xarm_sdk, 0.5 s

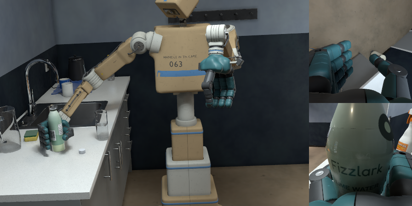R 495 -654 93, 100 9 -1, 9 -100 0, 60, tips 0 -56 181, 43 29 181, 14 29 181, -14 29 181, -43 29 181. L 761 76 320, 36 -8 -93, 78 -53 34, 49, tips 0 39 180, 43 -35 184, 14 -35 184, -14 -35 184, -43 -35 184. Camera 2326 -108 772, -96 -3 -28, -2 100 -5
right.set_servo_cartesian([495.0, -653.9, 93.2, -158.6, -89.2, -16.0])
right.set_gripper_position(323)
right.move_thumb(0.0, -56.1, 181.5)
right.move_index(42.7, 29.2, 181.1)
right.move_middle(14.2, 29.2, 181.1)
right.move_ring(-14.2, 29.2, 181.1)
right.move_little(-42.7, 29.2, 181.1)
left.set_servo_cartesian([760.7, 75.8, 320.3, 159.8, -7.2, 58.3])
left.set_gripper_position(265)
left.move_thumb(0.0, 39.0, 180.5)
left.move_index(42.7, -35.5, 183.9)
left.move_middle(14.2, -35.5, 183.9)
left.move_ring(-14.2, -35.5, 183.9)
left.move_little(-42.7, -35.5, 183.9)

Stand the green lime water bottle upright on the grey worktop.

right.set_servo_cartesian([493.3, -655.5, 93.5, -187.7, -89.5, 13.6])
right.set_gripper_position(572)
right.move_thumb(0.0, -70.5, 180.1)
right.move_index(42.7, 66.8, 183.4)
right.move_middle(14.2, 66.8, 183.4)
right.move_ring(-14.2, 66.8, 183.4)
right.move_little(-42.7, 66.8, 183.4)
left.set_servo_cartesian([760.8, 75.9, 320.2, 159.9, -7.2, 58.4])
left.set_gripper_position(263)
left.move_thumb(0.0, 38.9, 180.4)
left.move_ring(-14.2, -35.8, 183.9)
